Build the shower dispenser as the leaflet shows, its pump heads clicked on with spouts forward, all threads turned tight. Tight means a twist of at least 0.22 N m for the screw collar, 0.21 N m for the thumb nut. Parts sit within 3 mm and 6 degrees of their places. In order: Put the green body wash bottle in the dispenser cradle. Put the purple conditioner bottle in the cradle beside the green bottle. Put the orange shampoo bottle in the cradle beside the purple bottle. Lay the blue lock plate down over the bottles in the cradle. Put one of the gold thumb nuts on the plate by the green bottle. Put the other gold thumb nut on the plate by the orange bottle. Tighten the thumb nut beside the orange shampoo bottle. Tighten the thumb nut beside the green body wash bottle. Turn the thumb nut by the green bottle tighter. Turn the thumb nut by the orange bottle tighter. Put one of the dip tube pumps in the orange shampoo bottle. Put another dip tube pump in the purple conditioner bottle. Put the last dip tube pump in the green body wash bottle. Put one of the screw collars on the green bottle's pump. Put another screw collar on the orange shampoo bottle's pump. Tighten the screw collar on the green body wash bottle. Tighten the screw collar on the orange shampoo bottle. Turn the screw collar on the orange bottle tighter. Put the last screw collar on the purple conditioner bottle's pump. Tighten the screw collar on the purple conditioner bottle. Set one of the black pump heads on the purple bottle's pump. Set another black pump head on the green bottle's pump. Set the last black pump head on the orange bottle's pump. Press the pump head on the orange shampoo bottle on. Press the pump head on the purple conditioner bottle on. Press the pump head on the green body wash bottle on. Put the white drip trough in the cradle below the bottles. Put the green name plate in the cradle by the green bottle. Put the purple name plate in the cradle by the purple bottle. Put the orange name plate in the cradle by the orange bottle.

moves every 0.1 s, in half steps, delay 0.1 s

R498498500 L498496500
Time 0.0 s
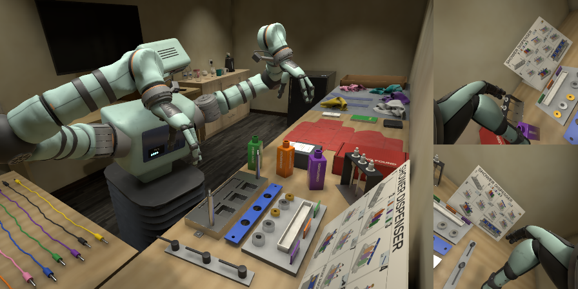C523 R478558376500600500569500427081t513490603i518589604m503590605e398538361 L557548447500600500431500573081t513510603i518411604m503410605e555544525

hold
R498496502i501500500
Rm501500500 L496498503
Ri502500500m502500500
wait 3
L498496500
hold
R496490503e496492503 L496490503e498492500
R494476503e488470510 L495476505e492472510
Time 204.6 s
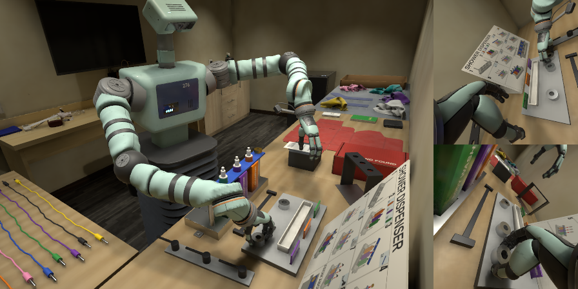C523 R521629384500600500588500548032t513516605i520560605m505560605e437578402 L563593432500600500483500599060t513497605i520424605m505424605e574533526

Rt500503500i500499500m500499500 L430550452500524500500
Rt501510498i499496499m500497498 L432552454498524500500
R496494503t501516497i499493499m500495498 L442554462498520500500
R498490502t501512498i499495499m500496498 L463556476500512500500
R498480502t500512498i500494499m500494499 L482554491500506500500
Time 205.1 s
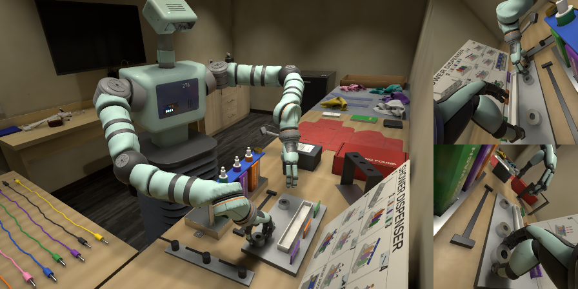C523 R521628384500600500588500548030t513518604i520560605m505559605e436578402 L548607421500600500502500600060t513497605i520424605m505424605e571542514

R498462502i500493499 L494544499
R498442502 L496530503e495516493
R496422503m500494498 L498512502
R495408505500498500500t501513497
R491400508t502515497i499493498m500493497
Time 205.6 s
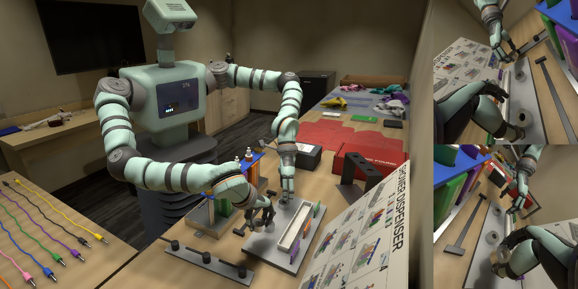C523 R521614384500600500588500548029t512517604i521559605m505559605e434573399 L547616420500600500503500600060t513497605i520424605m505424605e569548510

R488400514502496500500t502517496i499492498m500492497
R486402521502492502500
R479406530500486502500 L498498502
R467416543500482500500
R457434555502478500500
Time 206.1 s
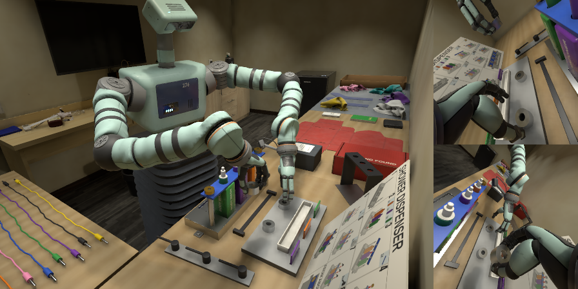C523 R516586391500600499583500556029t513517604i521559605m506558605e429560392 L547616420500600500503500600060t513497605i520424605m505424605e569548510

R448460569502472500500
R441482576502468500500
R441494578502466502500
R450500568502470502500
R466508547502480502500
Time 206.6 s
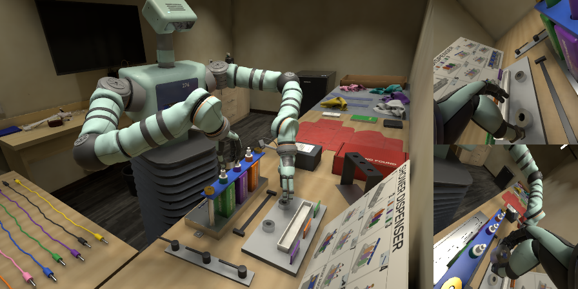C523 R502581408500600499566500575029t513518604i521559605m506558605e421560390 L547616420500600500503500600060t513497605i520424605m505424605e569548510

R480512526502488502500
R492506512
R497500505500498500500
hold
hold
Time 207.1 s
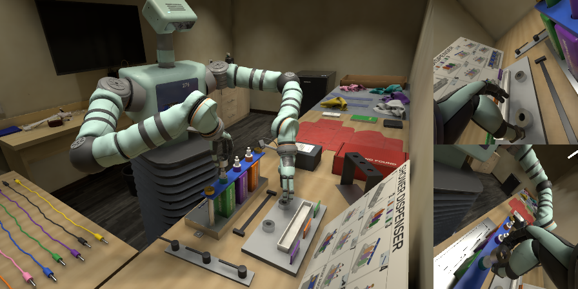C523 R499583413500600500560500580029t513517604i521559605m506558605e418561390 L547616420500600500503500600060t513497605i520424605m505424605e569548510

hold
hold
R501498504 L501496504
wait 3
L496520503t500495500i500505500m500505500
L496540503
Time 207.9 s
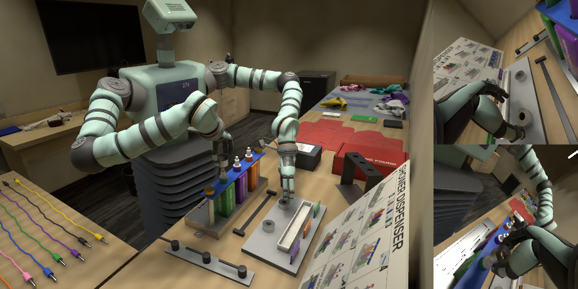C523 R499583414500600500560500580029t513518604i521559605m506558605e418562390 L547616420500600500503500600060t513497605i520424605m505424605e569548511

Rt503517496i498492498m499493498 L498544500t500495500i500505500m500505500
L498540500t500496500i500505500m500505500
L498528502498500498500t500496500i500505500m500505500
L498516502t500496500i500505500m500505500
L498506502t500496500i500505500m500505500
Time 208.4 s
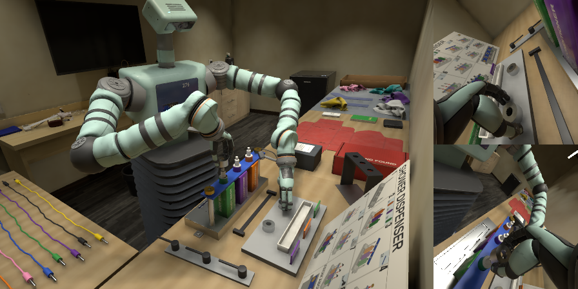C523 R499583413500600500560500580029t514518604i520559605m505558605e418562390 L547628420500600500503500600045t513490605i520433605m505433605e567556510

Lt500496500i500505500m500505500
L498498502t500496500i500505500m500505500
Lt500496500i500505500m500505500
Rt500517496 Lt500496500i500505500m500505500
Lt500496500i500505500m500505500
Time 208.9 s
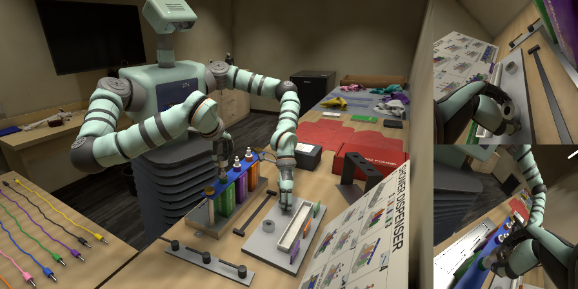C523 R499583413500600500560500580029t514518604i520559605m505558605e418562390 L547628420500600499503501600033t513485605i520439605m505439605e567557510

Lt500497499i500502499m500501499
L498496502t501490498i499503499m500503498
L498492502t501484496i499506498m500506497
L498484502t501483496i499508498m500507497
L498470502i499509498m500508498
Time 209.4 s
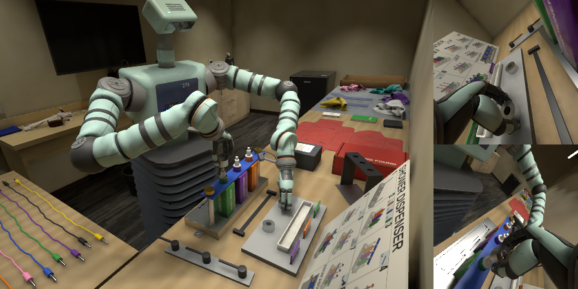C523 R499583414500600500560500580029t513518604i520559605m505558605e418562390 L547628420500600499503501600030t513483604i520441605m505441605e567557510

L496454503t501484497
L491432508500498500500
L485416517
L471414528500494500500
L459420540500492500500
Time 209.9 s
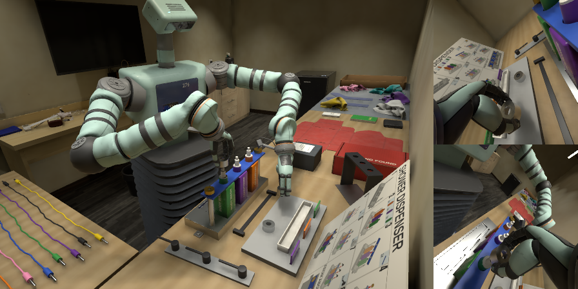C523 R499583413500600500560500580029t513518604i520559605m505558605e418562390 L546614422500600499502501600029t513483604i520441605m506442605e570548513

L454422545502490502500e508448519
L452422548502490502500e505446517
L452424548500490500500e503448518
L450426548500490500500
L452424548502490502500
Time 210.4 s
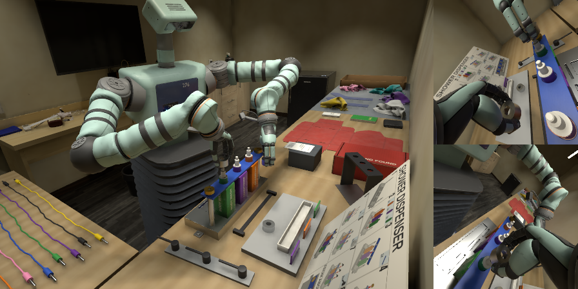C523 R499583414500600500560500580029t513518604i520559605m505558605e418562390 L534592434500600499493501600029t513483604i520441605m506442605e572534519

Rt500516496 L454428545502490502500
L457452541502492500500
L464480535502492500500
L477508521
L491526508
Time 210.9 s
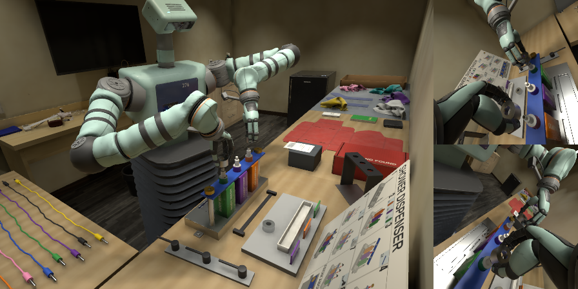C523 R499583414500600500560500580029t512518604i520559605m505559605e419562390 L522578446501600500484501599029t513483604i520441605m506442605e571522521

L498520502
L500504502
hold
hold
R498506500 L498506500
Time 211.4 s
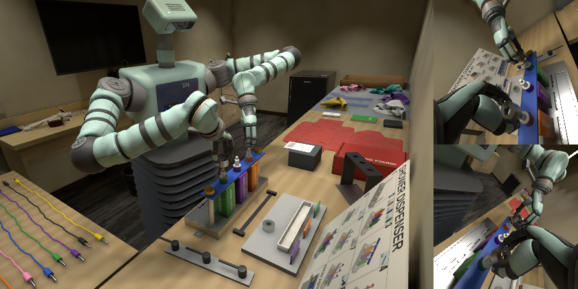C523 R499583414500600500560500580029t512518604i520559605m505559605e419562390 L522582446500600500483500599029t513483604i520441605m506442605e571525520

R500516500 L500518498
R500526502 L500526498
R498530502 L498530500
R498524502500494500500 L498526502498494500500
R498518502500488500500 L498518502498488500500
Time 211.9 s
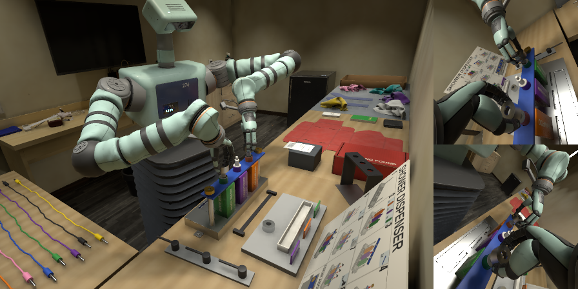C523 R499589413500600500560500580029t512518604i520559605m505559605e418565391 L521588446500600500483500599029t513483604i520441605m506442605e571529519

R498510500500480500500 L500510502500480500500
R500504500500472500500 L500504502500470500500
R500500502500466500500 L500500502500466498500
R499498504500464498500 L498500502500466498500
R497498505498464498500 L497498505500464500500t502484496
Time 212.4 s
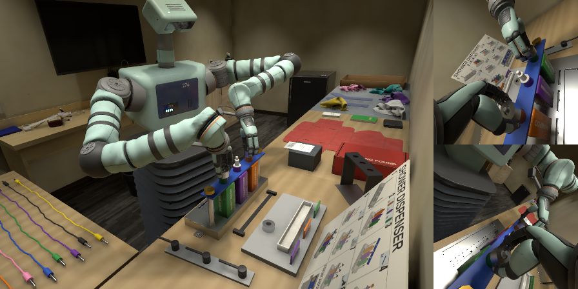C523 R499592413500600501540500592029t512518604i520559605m505559605e422566392 L522592446500600500462500592029t513483604i520441605m506442605e570530513

R496498503498464500500 L494496503500464500500
R496498501500464500500 L494498501500464500500
R498496498500466500500 L498498500500464500500
R500498500498468500500 L500498500500466500500
R502498502500470500500 L500498500500468500500
